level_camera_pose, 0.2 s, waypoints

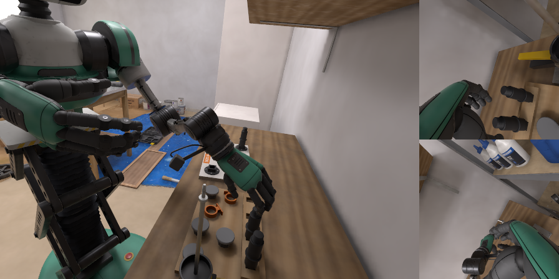R -136 93 303, 72 3 69, 63 39 -67, 96, tips 15 -12 123, 21 106 124, 4 106 125, -13 107 122, -28 104 102. L 123 330 376, 33 92 21, -69 9 71, 61, tips 15 -9 124, 21 -84 125, 4 -85 125, -13 -85 122, -27 -87 109. Base. Camera 503, 4 42 91, 100 -9 0
R466523326572503569563539433096t500500500i500500500m500500500r500500500l500500500 L531583344533592521431509571061t500500500i500500500m500500500r500500500l500500500 B500500500

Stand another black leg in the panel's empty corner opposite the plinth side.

L531583344534592520431510571061r500501500l500501500
